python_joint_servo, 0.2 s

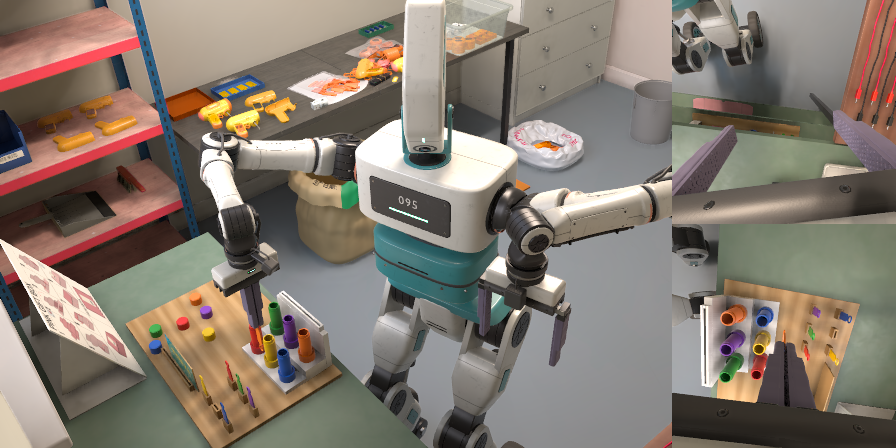R joints 111 37 -99 94 -74 92 -19, 479 -173 228, 1 -1 -100, 97 -25 2, 2. L joints 9 119 14 128 -53 89 -141, 289 333 284, 0 0 -100, 0 100 0, 128. Torso joints 316. Base. Camera 1161 690 1259, -60 -53 -60, -61 79 -9
right.servo_j([1.933, 0.639, -1.732, 1.646, -1.295, 1.610, -0.331])
right.gripper.move(0.002)
left.servo_j([0.153, 2.085, 0.239, 2.233, -0.926, 1.549, -2.463])
left.gripper.move(0.128)
torso.move(0.316)
base.move(0.000, 0.000, 0.000)

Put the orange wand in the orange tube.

right.servo_j([1.956, 0.667, -1.704, 1.827, -1.258, 1.609, -0.184])
right.gripper.move(0.000)
left.servo_j([0.154, 2.085, 0.238, 2.234, -0.927, 1.549, -2.462])
